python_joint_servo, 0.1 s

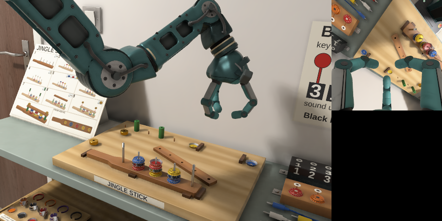R joints 24 34 88 -31 -95 -136, 513 -257 177, -1 0 -100, -21 98 0, 41, tips 0 -29 136, 25 14 136, -25 14 136. Torso joints 751. Base. Camera -133 -460 414, 82 46 -33, 50 -86 5
arm.servo_j([0.421, 0.588, 1.531, -0.549, -1.650, -2.382])
arm.gripper.move(0.041)
arm.move_thumb(0.000, -0.029, 0.136)
arm.move_index(0.025, 0.014, 0.136)
arm.move_middle(-0.025, 0.014, 0.136)
torso.move(0.751)
base.move(0.000, 0.000, 0.000)

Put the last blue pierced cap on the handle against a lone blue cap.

arm.servo_j([0.443, 0.762, 1.290, -0.568, -1.611, -2.309])
arm.move_thumb(0.000, -0.028, 0.136)
arm.move_middle(-0.024, 0.014, 0.136)
